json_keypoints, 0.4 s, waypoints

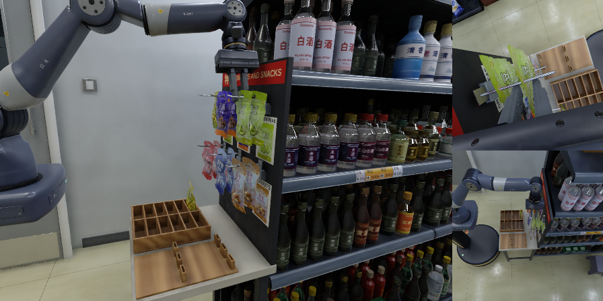R 654 -151 1200, 3 -28 -96, -100 5 -4, 18. Camera 370 -758 1203, 37 90 -22, 93 -37 3
{"arm": {"points": [650.3, -116.9, 1315.6, 672.5, -151.5, 1201.3, 634.7, -149.7, 1199.6]}}

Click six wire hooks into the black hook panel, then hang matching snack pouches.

{"arm": {"points": [628.6, -106.2, 1349.3, 669.2, -141.8, 1240.5, 632.2, -140.0, 1232.7]}}
